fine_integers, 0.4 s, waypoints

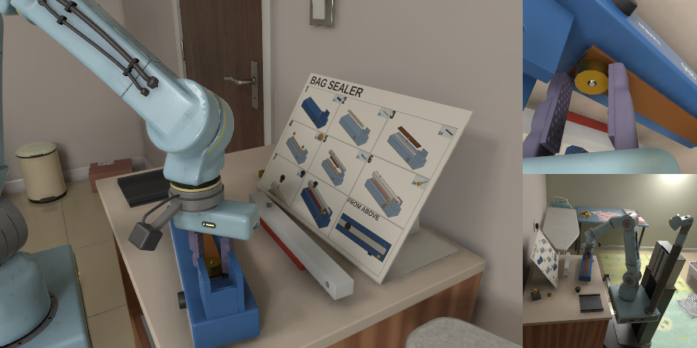R 349 -251 76, -1 0 -100, -68 73 1, 31. Base. Camera 211 -688 398, 43 81 -40, 88 -48 -2
34861,-25074,7613,11494,-29175,-106,3136,0,0,0

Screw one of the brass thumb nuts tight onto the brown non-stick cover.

34755,-25397,7636,15515,-27270,-126,3136,0,1,0
